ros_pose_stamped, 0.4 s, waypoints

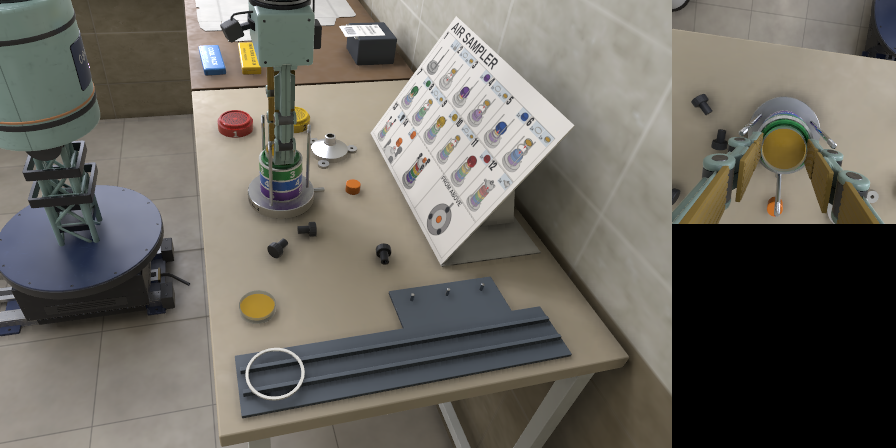R 548 -588 130, 0 0 -100, -1 100 0, 54. Base. Camera 430 -1359 632, 22 72 -66, 97 -23 7
pose: {position: {x: 0.5484, y: -0.5883, z: 0.1298}, orientation: {x: 0.003, y: -1.000, z: 0.000, w: 0.000}}
gripper: {position: 0.0541}
base: {forward: 0.0000, left: 0.0000, turn_left: 0.000}

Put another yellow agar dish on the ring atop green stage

pose: {position: {x: 0.5483, y: -0.5882, z: 0.1238}, orientation: {x: 0.003, y: -1.000, z: 0.001, w: 0.000}}
gripper: {position: 0.0501}
base: {forward: -0.0001, left: -0.0001, turn_left: 0.000}
